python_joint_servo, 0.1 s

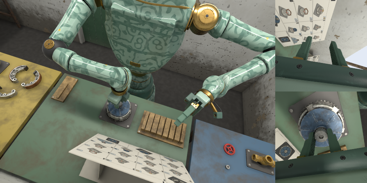R joints 74 15 -88 104 -148 112 155, 379 -6 92, 0 -1 -100, -98 22 0, 29. L joints 55 89 -77 136 -39 -24 35, 456 256 260, 84 -51 -17, 15 -8 99, 44. Torso joints 358. Base. Camera 742 126 807, -54 -8 -84, -29 95 10
right.servo_j([1.295, 0.256, -1.539, 1.816, -2.585, 1.956, 2.700])
right.gripper.move(0.029)
left.servo_j([0.954, 1.545, -1.349, 2.367, -0.677, -0.423, 0.606])
left.gripper.move(0.044)
torso.move(0.358)
base.move(0.000, 0.000, 0.000)

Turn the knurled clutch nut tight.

right.servo_j([1.293, 0.256, -1.537, 1.822, -2.592, 1.955, 2.716])
right.gripper.move(0.023)
left.servo_j([0.953, 1.545, -1.350, 2.366, -0.681, -0.423, 0.610])
